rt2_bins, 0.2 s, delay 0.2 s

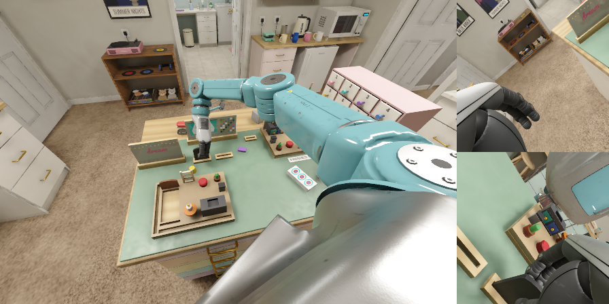R 520 -272 63, 13 22 -97, -87 50 0, 15, tips 15 31 124, 24 61 125, 6 61 125. L 418 299 196, 0 -1 -100, -94 35 -1, 60, tips 15 -9 125, 24 -84 125, 7 -84 125. Base. Head -42 47. Camera 124 -53 532, 51 -46 -73, -67 -74 0

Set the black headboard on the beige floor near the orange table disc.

0 128 128 128 128 128 128 212 128 128 128 128 128 128 128 128 128 128 128 128 128 128 128 97 128 128 128 128 128 128 128 128 128 128 128 128 128 128
